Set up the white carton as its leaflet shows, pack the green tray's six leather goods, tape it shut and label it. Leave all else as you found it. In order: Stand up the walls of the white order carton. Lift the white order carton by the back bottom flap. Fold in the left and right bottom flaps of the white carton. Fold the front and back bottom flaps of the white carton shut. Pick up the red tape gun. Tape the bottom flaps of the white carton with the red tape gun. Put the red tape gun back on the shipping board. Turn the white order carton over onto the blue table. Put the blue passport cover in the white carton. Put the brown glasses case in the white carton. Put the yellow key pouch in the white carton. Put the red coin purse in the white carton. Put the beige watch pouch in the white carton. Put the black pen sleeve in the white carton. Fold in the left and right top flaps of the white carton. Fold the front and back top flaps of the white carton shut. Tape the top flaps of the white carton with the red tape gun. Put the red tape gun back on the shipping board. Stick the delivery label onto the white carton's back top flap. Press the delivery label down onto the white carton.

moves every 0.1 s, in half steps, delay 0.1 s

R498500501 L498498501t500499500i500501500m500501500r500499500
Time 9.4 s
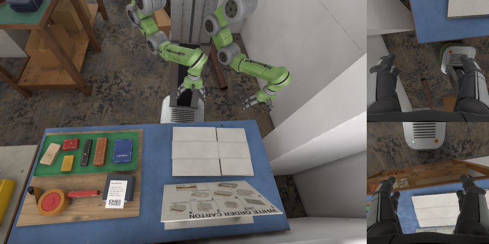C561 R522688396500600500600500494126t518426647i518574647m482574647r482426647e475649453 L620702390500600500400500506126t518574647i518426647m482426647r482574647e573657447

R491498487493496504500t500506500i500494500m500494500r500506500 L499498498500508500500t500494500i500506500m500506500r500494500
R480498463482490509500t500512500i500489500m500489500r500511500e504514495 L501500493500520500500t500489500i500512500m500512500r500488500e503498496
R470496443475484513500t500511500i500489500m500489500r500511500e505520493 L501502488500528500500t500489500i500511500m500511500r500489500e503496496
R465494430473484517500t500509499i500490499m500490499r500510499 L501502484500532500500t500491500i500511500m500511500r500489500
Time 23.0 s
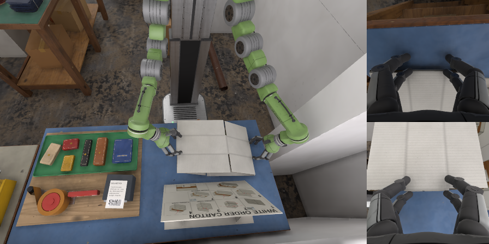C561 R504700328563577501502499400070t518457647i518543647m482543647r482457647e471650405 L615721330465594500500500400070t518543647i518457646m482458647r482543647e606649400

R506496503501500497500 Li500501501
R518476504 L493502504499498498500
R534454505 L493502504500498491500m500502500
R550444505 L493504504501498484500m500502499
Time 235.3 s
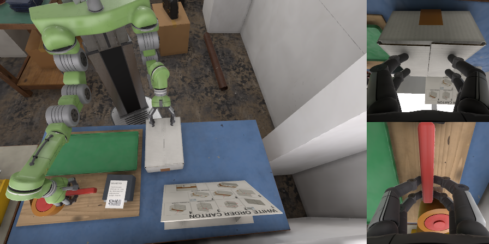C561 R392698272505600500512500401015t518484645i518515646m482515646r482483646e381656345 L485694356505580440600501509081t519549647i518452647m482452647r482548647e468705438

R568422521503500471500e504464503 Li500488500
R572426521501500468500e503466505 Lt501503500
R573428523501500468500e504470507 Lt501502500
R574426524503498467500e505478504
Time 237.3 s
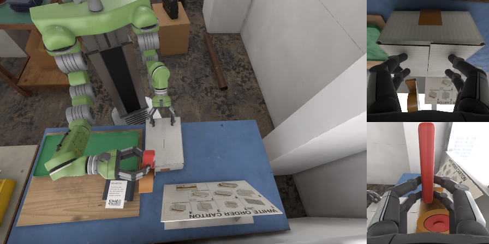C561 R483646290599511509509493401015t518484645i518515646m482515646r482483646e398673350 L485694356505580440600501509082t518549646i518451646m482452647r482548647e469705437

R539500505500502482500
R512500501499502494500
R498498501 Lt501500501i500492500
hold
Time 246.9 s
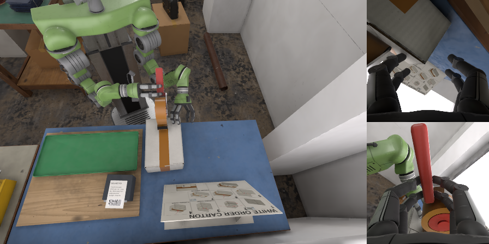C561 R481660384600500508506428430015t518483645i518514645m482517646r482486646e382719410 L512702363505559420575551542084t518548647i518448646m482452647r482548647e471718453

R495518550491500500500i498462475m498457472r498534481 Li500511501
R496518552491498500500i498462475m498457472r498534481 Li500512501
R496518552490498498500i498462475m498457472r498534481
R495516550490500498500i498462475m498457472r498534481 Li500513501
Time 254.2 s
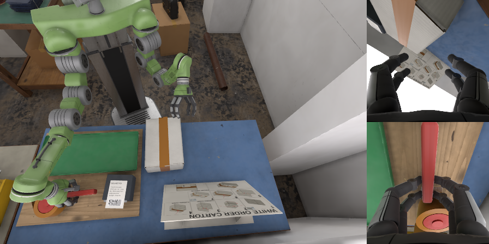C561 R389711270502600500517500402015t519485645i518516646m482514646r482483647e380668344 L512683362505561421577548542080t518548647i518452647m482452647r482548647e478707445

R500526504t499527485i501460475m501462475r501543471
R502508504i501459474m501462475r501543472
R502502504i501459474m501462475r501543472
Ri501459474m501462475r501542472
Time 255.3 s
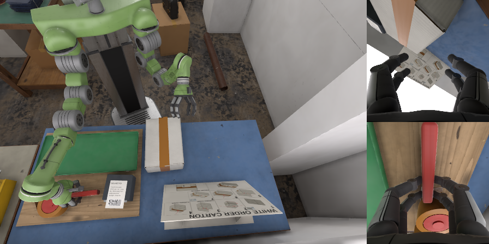C561 R389716270500600499517499402015t519485645i518516646m482514646r482483646e381673345 L512683363505561421576549542080t518548647i518452647m482452647r482548647e478707446

Ri502459474m502462475r502543472
Ri502459474m502462475r502543472
R499500503503500501500t499514494i501477490m501479490r501524489
Rt500501500i500499500m500499500r500501500
Rt500499500i500501500m500501500r500499500
Rt500499500i500501500m500501500r500499500
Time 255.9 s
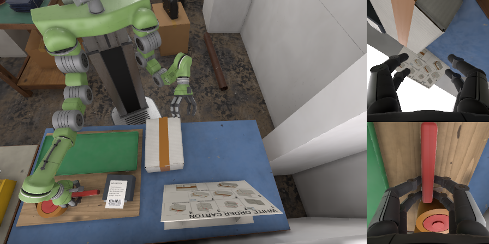C561 R389716270500600500517500402017t519483645i518516646m482515646r482482647e381673345 L512683363505561421577548542080t518548647i518452647m482452647r482548647e478707446

Rt500499499i500501499m500501499r500499499
Rt500498500i500502500m500502500
Rt500490500i500510500m500512500r500491499
Rt500487501i500512501m500514501r500489500
Rt500491501i500509500r500491500
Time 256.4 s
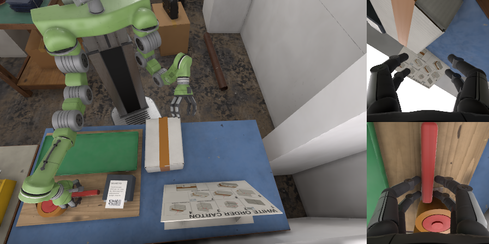C561 R389716270500600500517500402037t519473646i518526647m482525646r482473646e381673344 L512683363505561421577548542080t518548647i518452647m482452647r482548647e478707446

Rm500505500r500496500
hold
Ri500501500
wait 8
R500496504
hold
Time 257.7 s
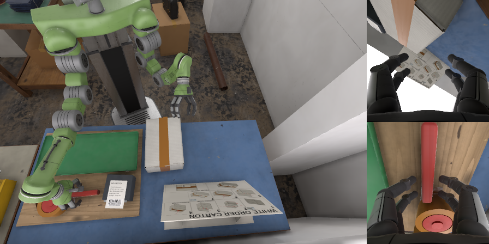C561 R389716270500600500517500402045t519469646i518530646m482530647r482469646e381673345 L512683363505561421577548542080t518548647i518452647m482452647r482548647e478707446

hold
hold
R501458502t500505500i500495500m500495500r500505500
R501420502
R501400502t500505500m500495500
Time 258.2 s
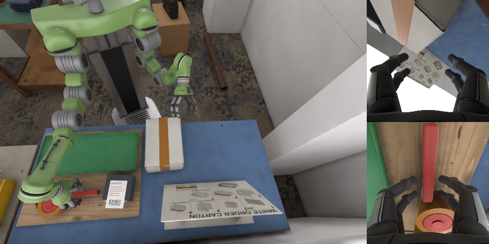C561 R389714270500600501518501402043t519471646i518529646m482529647r482470646e381670344 L512683363505561421577548542080t518548647i518452647m482452647r482548647e478707446

R500410504t500504500i500496500m500496500r500505500
R500442504t500507498i500490497m500489497r500510497
R499478503t500501500i500499500m500498500r500501500
Rt500506499i500492498m500492498r500508498
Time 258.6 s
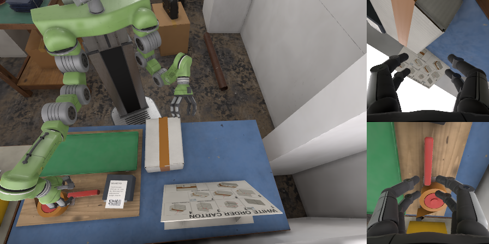C561 R389696271500600500518500402026t519479645i518520645m482520645r482479645e381656344 L512683363505561421577549542080t518548647i518452647m482452647r482548647e478707446

Rt500498501i500503501m500504501r500497501
Ri500503501m500504501r500498501 L499498503
R500488504e501498497 L499490503e502490499
R500472504i500502501r500498501e501482497 L499474503e502476499
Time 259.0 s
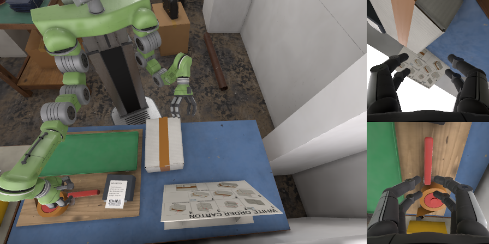C561 R389696270500600500517500402028t519478646i518522646m482522646r482478646e381655344 L512683363505561421576548542080t518548647i518452647m482452647r482548647e478706446

R499458503e501464497 L499458503e503462496
R499450503e501454497 L500450504e504454495
R499448503e502452499 L502450504e503452496
R500450504e502452499 L501450502e502452499
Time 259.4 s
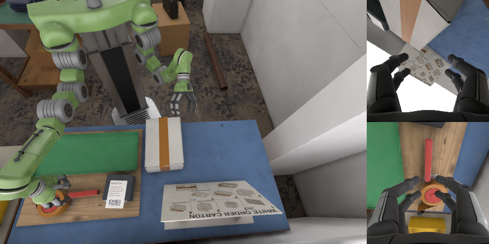C561 R389687270500600500518500402030t519477646i518523647m482523646r482477647e381646343 L512674363505561421577548542080t518548647i518452647m482452647r482548647e478697445

R502454504e502456499 L499452503e502454499
R501458502e502458499 L499456503e502458499
R499462503e502464499 L501464502e500462500
R499474503e500476500 L501476502e496470505
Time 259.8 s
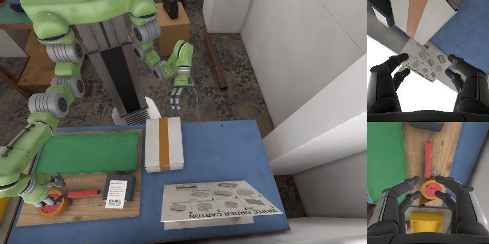C561 R389677270500600500517500402030t519477646i518523647m482523646r482477647e381637343 L512664363505561421577548542080t518548647i518452647m482452647r482548647e478688445

L499490503
hold
hold
hold
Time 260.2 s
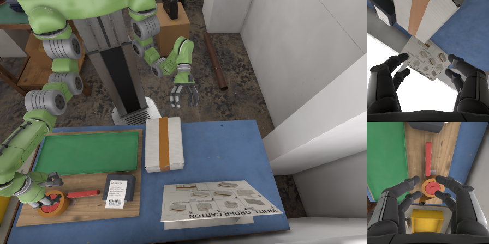C561 R389676270500600500517500402030t519477646i518523647m482523646r482477647e381636343 L512663363505561421576548542080t518548647i518452647m482452647r482548647e477686446

R500496504
R503498505496496497500 L498498501500502500500t500496500i500504500m500505500r500496500
R509506504490488489500 L496500497501508497500t500490500i500510500m500510500r500490500
R517512502482480482500 L495504494503514492500t500489500i500512500m500512500r500488500
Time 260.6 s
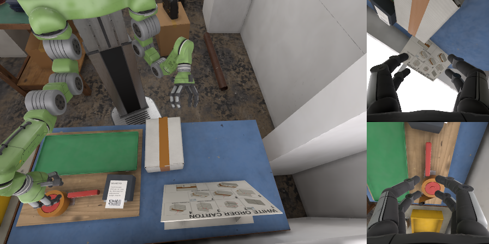C561 R390676270502600498520498402030t519477646i518523647m482523646r482477647e380639345 L512662362504561421577548541076t518546647i518454647m482455646r482546647e478686445

R525518500476472476500 L490508489503520489500t500490500i500512500m500512500r500488500
R530522502472468472500 L487508489505524488500t500488500i500512500m500512500r500488500
R530524502470466468500 L488510486505524488500t500488500i500512500m500512500r500488500
R530524500470464468500 L488508486505524488500t500488500i500512500m500512500r500488500
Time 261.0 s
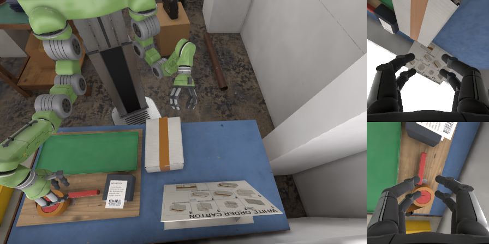C561 R396680270521596483537476410030t519477646i518523647m482523646r482477647e377655351 L509664360497563423586541531046t518531647i518469647m482470647r482531647e479685443

R531524499470464468500 L488508486505524488500t500487500i500513500m500512500r500488500
R531524499471466470500 L488508486505524488500t500497499i500504499m500503499r500496499
R531524499471466470500 L488510486503524489500t500488496i500517494m500517494r500483494
R530524500468464469500 L489508488503524489500t500496500i500504500m500504500r500496500
